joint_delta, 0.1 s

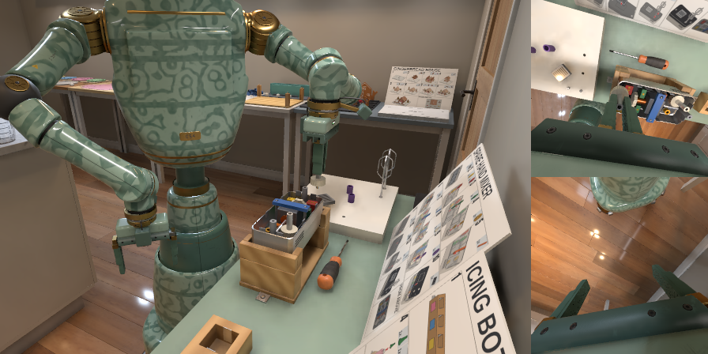R joints 71 25 -119 88 -131 62 -120, 386 -140 774, 0 0 -100, 0 100 0, 110. L joints 52 41 -45 101 115 -138 -37, 465 257 1008, -1 0 -100, 73 -68 0, 11. Torso joints 412. Base. Camera 1118 -67 1283, -88 27 -38, 29 96 0

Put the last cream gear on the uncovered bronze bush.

R500500500499500499500500 L551418472437501473539489 B500500500
